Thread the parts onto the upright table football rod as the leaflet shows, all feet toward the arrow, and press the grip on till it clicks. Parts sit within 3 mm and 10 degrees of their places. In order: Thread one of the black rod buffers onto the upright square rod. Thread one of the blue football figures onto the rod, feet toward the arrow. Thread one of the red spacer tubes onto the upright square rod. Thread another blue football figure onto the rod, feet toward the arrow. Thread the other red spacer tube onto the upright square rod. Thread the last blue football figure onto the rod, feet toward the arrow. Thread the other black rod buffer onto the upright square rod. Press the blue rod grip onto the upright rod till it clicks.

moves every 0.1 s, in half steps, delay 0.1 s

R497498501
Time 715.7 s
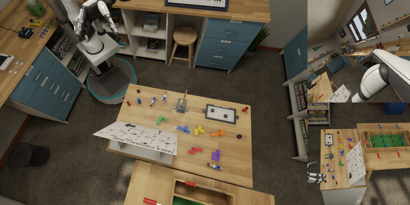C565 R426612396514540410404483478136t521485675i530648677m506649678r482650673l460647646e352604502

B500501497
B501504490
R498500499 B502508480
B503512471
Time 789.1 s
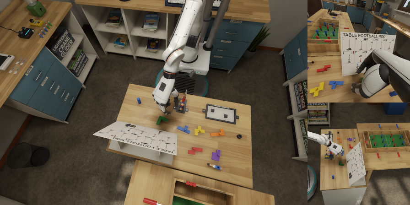C565 R516686319532593480431508428023t522536677i522598678m509562605r486557594l470555584e552605457

R548508403499492503500
R554510407498490501500
R561514412496488502500
R564516415496486500500
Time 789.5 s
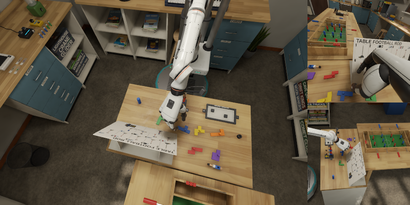C565 R527689299532593483437508423023t522536677i522598678m509562605r486557594l470555584e549609440

R566518419496484500500
R568522420494484501500
R570526423493484499500
R570528428493484499500
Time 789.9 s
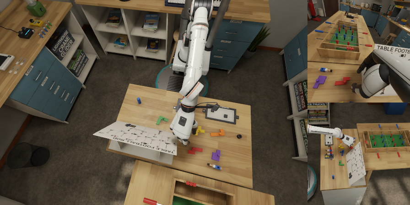C565 R540693284534593485446506416023t522536677i522598678m509562605r486557594l470555584e549615425

R570534428493484499500
R571538430493484499500
R569546430493484499500
R567550431491484500500
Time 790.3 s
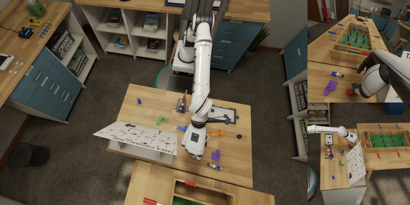C565 R555702268535593487457504410023t522536677i522598678m509562605r486557594l470555584e551625410

R561554436491486500500
R557558443491488500500
R546556452491490500500
R537548465493494499500
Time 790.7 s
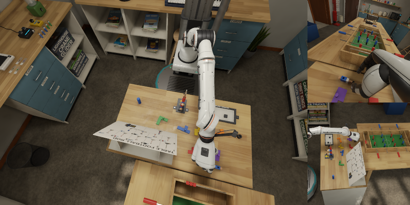C565 R567716254535593487467500405023t522536677i522598678m509562605r486557594l470555584e554637398

R520526482495498498500
R506508495
R501498502
hold
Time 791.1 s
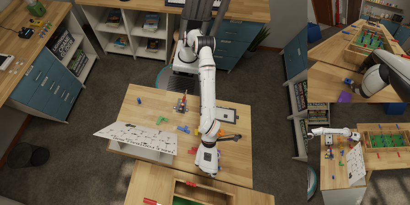C565 R569718253536592486468498405023t522536677i522598678m509562605r486557594l470555584e555640396

R503502501
R511514499
R521528497t500503500i500496500
R527536496500498500500t500505500i500494500
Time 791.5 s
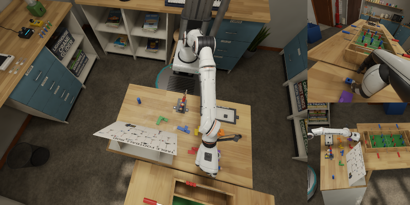C565 R572722252536592486468498405022t522536677i522597678m509562605r486557594l470555584e556641395

R525532497i500494500
R517526499t500504500i500493500
R511520499t499504500i500493500
R506512499t499504500i500493500
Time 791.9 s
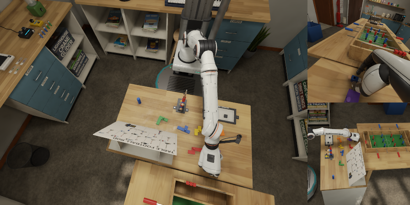C565 R576729251536592486468498405011t521543677i522587679m509562605r486557594l470555584e557644393

R503504501t500504500i501493500
Rt500504500i501493500
Rt500504500i501493500
Rt500501500i500497499
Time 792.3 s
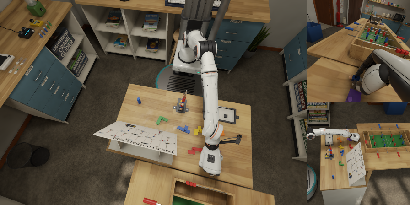C565 R576729251536592486468498405005t521546677i523582680m509562606r486557594l470555584e558645393

Rt501506498i501492497m500500498r500500498l500500499
Rt501512496i502488495m500499495r500500496l501500496
Rt501516495i502485495r500500496
Rm500500495r500500496l501501496
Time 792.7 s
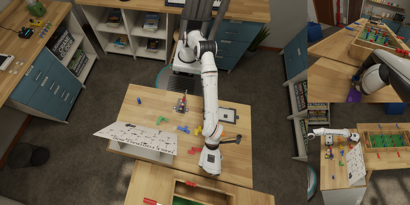C565 R576729251536592486468498405003t521546676i523580678m509561601r486557590l470555581e558645393

R499496503m500500495r500500496l501501496
Rt502515496i503485495r500501496
Rm500500496r500501496l500501497
Rm500500496r500501496l500501497
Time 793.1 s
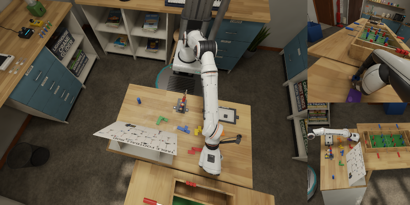C565 R576729251536592486468498405003t521547676i524580679m509562596r486558585l470557576e558645393

hold
R495486509500502500500m500500496r500501496l500501497
R490464520502508499500
R482440537504516498500m500501497r499502498l500501498
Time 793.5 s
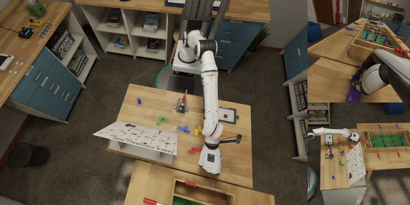C565 R575724254536592485464499407003t521547676i524580679m509562591r486558581l469558573e558641395

R477426555508522498500
R474420567509524500500m500502498r499502499l500501499
R472420573507526501500
R471422575507528501500
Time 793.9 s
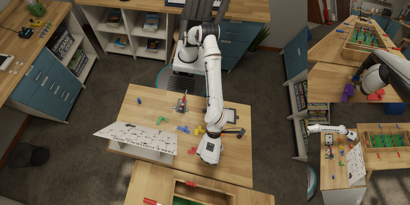C565 R570710266535592482449503414004t521547676i524580679m509564590r485560580l469559572e558626409

R471422575505530502500
R472424577504530505500
R473426579502530504500
R473426579502530504500
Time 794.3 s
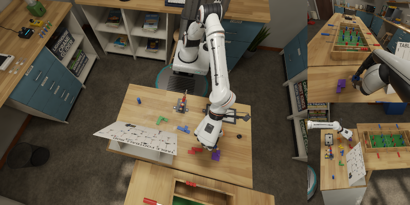C565 R564694282529592475431503428004t521547676i524580679m509564589r485560580l469559572e559614426

R471426580500532504500
R474426581500532504500t503515496r500501499
R474428582500532504500
R472432582500534504500
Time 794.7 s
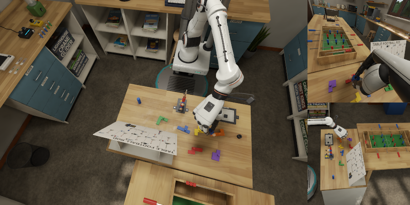C565 R557676301519592466413499450004t522547676i524580679m509564589r486561579l469559572e559607444

R473434583500536504500
R472438586502536504500
R472442586504536503500
R471448589504536503500
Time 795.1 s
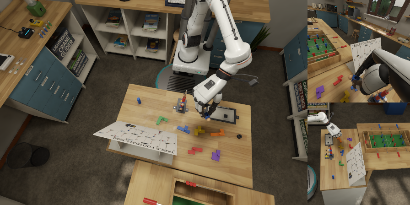C565 R551664317509592462404497472004t522547676i524580679m509564589r486561579l469559572e559604458

R469454589505536502500
R467460590504538500500
R467466590504538500500
R466472589504538500500
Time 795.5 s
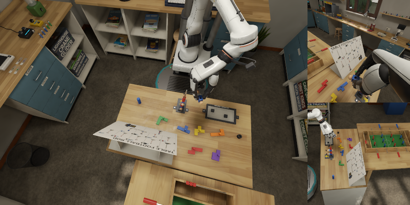C565 R544656336498592461400497499004t522547676i524580679m509564589r486561579l469559572e557604468

R463478590502538499500
R461486582502534499500
R462496566503528501500
R473502541503520501500
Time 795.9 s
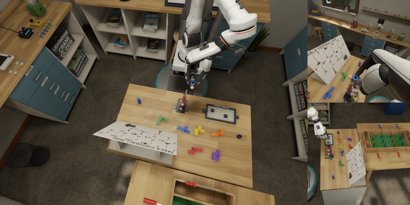C565 R535652355489592462403498525004t522547676i524580679m509564589r486561579l469559572e555604476

R487502519
hold
hold
hold
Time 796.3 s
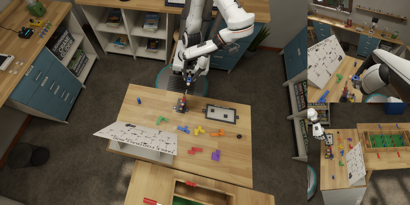C565 R534653356488592463404498527004t522547676i524580679m509564589r486561579l469559572e555604477

hold
hold
R498500501
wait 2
R501504482
R502508466500502500500
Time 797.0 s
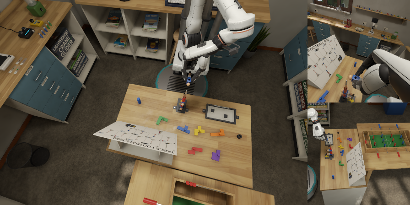C565 R534653356487592463404498528004t522547676i524580679m509564589r486561579l469559572e556604475

R501508460500504500500
R499506465
R495512480t503516496i501486495
R492518497
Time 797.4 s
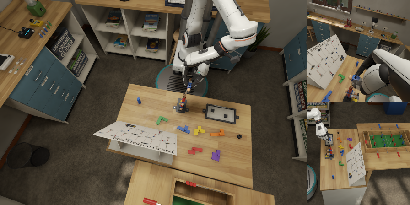C565 R534655347487592464404498529004t522547676i524580679m509564589r486561579l469559572e557604467

R489520505
R489520505
R495520503
R499516503
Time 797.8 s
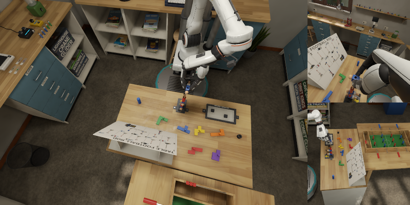C565 R533660347487592464404498529004t523547677i523580678m509564589r486561579l469559572e557604468

R501508502
hold
hold
R500510500500494500500
